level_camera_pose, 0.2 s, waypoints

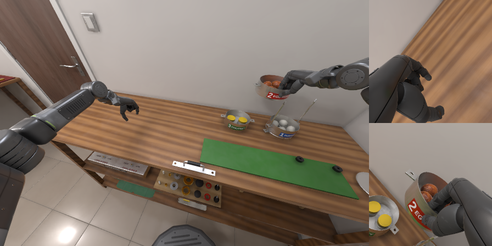R 414 261 474, -4 94 35, -13 -35 93, 0, tips 16 38 124, 20 51 126, 5 48 122, -12 48 122, -27 56 109. L -292 441 533, 0 100 0, -57 0 -82, 35, tips 15 -12 124, 15 -81 125, 6 -43 74, -10 -40 66, -21 -39 60. Base. Head -6 39. Camera 539, 0 68 73, 100 -1 0
R603565368496594535487465593000t500500500i500500500m500500500r500500500l500500500 L427610383500600500443500418035t500500500i500500500m500500500r500500500l500500500 B500500500 E500500

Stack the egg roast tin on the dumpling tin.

R616566367494594535484465592000t501538478i498477488m499497498r501493497l500499500 L427610383500600500443500418036m500500499
